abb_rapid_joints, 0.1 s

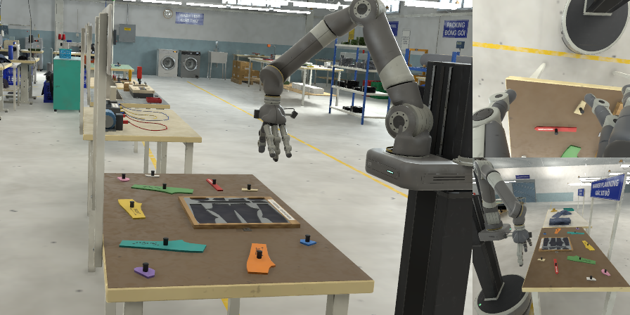R joints 63 24 15 109 -23 56 -147, 382 -389 120, 0 0 -100, 2 100 0, 132, tips 0 -80 176, 30 124 157, 0 76 178, -30 124 157. Torso joints 747. Base. Camera 1218 1760 524, -31 -93 -19, -95 30 6
MoveAbsJ [62.7,23.7,14.7,109.4,-22.8,55.9,-147.5], vmax, fine, tool0;
g_MoveTo 132.3;
Set_thumb [0.0,-79.6,176.1];
Set_index [30.3,124.4,156.5];
Set_middle [0.0,76.0,178.2];
Set_ring [-30.3,124.4,156.5];
Set_torso [746.9];
Set_base [0.0,0.0,0.0];

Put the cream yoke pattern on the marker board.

MoveAbsJ [61.4,23.8,14.7,109.3,-22.3,56.4,-144.5], vmax, fine, tool0;
g_MoveTo 116.4;
Set_thumb [0.0,-72.6,176.1];
Set_index [30.3,124.3,156.8];
Set_middle [0.0,64.3,178.2];
Set_ring [-30.3,124.3,156.8];
Set_base [-0.1,0.0,0.0];
